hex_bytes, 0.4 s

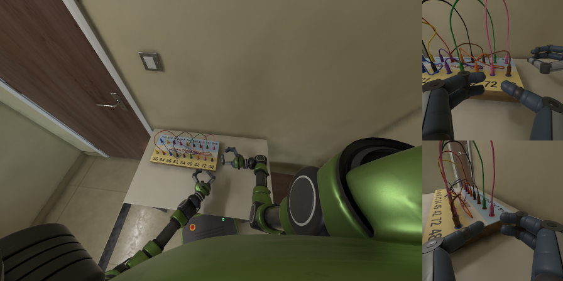R 81 819 426, -75 14 64, 64 -10 76, 24, tips 0 -21 129, 12 20 131, -12 20 131. L -42 816 306, 4 11 99, 99 12 -5, 24, tips 0 21 129, 12 -19 131, -12 -20 130. Base. Camera 894, 0 84 54, 100 0 0

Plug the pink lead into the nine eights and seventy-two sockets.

83882C4717037EA81A9AB8007C380D80083F80D80083E80D8447F46867F678D81799D80084A8168007C480D8007B7819800800800
